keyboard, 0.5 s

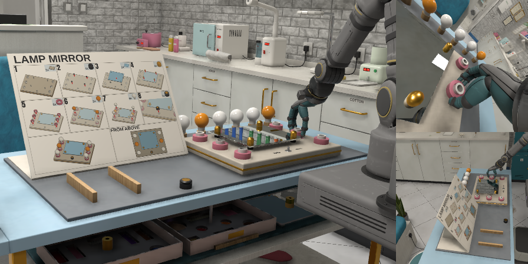R 309 337 1426, 0 100 0, -35 0 94, 38, tips 13 12 105, 21 63 105, 5 63 105. Base. Camera 1234, 1 24 97, 100 -4 0

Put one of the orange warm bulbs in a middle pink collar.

> a10 r54 w40 e1 z27 thumb -1 -10 0 index -1 13 0 middle 0 15 0
